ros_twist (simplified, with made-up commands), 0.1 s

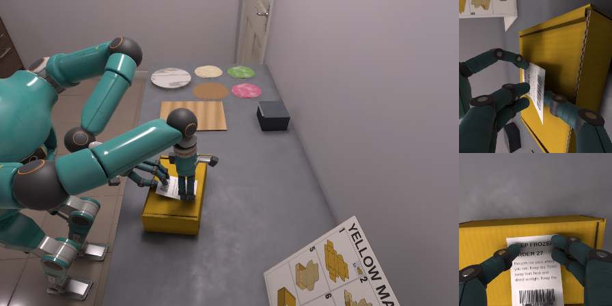R 638 -54 897, 6 0 -100, 6 -100 1, 41, tips 0 -29 145, 12 29 146, -12 29 146. L 554 -57 911, 84 3 -55, -55 -1 -84, 15, tips 0 17 146, 12 -15 147, -12 -15 147. Base. Camera 758 -553 1537, -2 72 -69, 99 11 8

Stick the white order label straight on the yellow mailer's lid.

right_twist: {linear: {x: -0.051, y: -0.001, z: -0.010}, angular: {x: 0.00, y: 0.04, z: 0.08}}
right_gripper: {position: 0.043}
right_thumb: {thumb_x: 0.000, thumb_y: 0.000, thumb_z: 0.000}
right_index: {index_x: 0.000, index_y: 0.000, index_z: 0.000}
right_middle: {middle_x: 0.000, middle_y: 0.000, middle_z: 0.000}
left_twist: {linear: {x: 0.000, y: 0.000, z: 0.000}, angular: {x: 0.00, y: 0.00, z: 0.00}}
left_gripper: {position: 0.014}
left_thumb: {thumb_x: 0.000, thumb_y: 0.000, thumb_z: 0.000}
left_index: {index_x: 0.000, index_y: 0.000, index_z: 0.000}
left_middle: {middle_x: 0.000, middle_y: 0.000, middle_z: 0.000}
cmd_vel: {linear: {x: 0.000, y: 0.000}, angular: {z: 0.00}}
